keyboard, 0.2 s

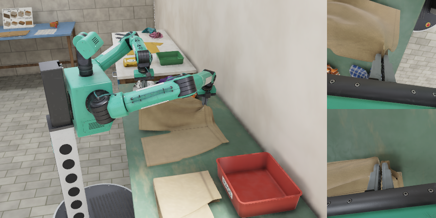R 231 848 1765, -4 96 29, 99 -1 17, 4. L -131 715 1703, -3 98 17, -99 0 -16, 3. Base. Camera 968, -1 45 89, 100 3 0

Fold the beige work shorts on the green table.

R> s2 x4 L> s2 x2 B -9 -37 0.1
